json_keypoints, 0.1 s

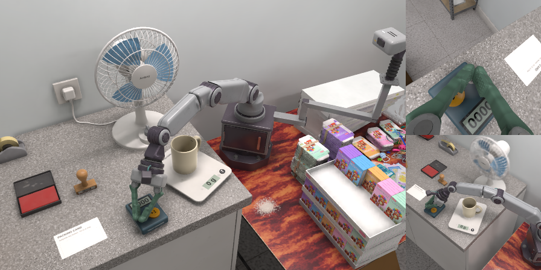R 681 -176 44, 68 -3 -73, -4 -100 0, 0. Camera 1225 142 845, -74 -20 -65, -27 96 1
{"arm": {"points": [599.1, -172.8, 132.2, 681.2, -166.5, 44.4, 680.3, -186.4, 44.4]}}

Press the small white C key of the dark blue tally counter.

{"arm": {"points": [599.2, -172.8, 132.5, 681.2, -166.4, 44.5, 680.4, -186.5, 44.5]}}
